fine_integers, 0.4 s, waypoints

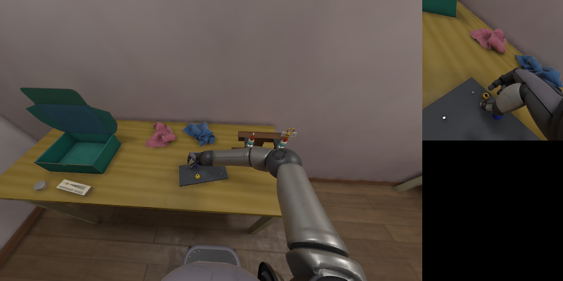R 519 138 32, -16 37 -91, 92 40 0, 15, tips 12 20 104, 13 59 106, 6 37 62, -8 34 55. Base. Camera 129 3 695, 65 3 -76, 5 -100 0
51911,13769,3220,-15191,-23203,-3190,1516,1235,1992,10438,1299,5878,10551,568,3658,6237,-840,3409,5546,0,0,0

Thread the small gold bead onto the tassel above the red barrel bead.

51887,13817,2452,-15192,-23202,-3207,1543,1257,2072,10434,1298,5835,10547,565,3659,6166,-841,3408,5481,-21,-14,0
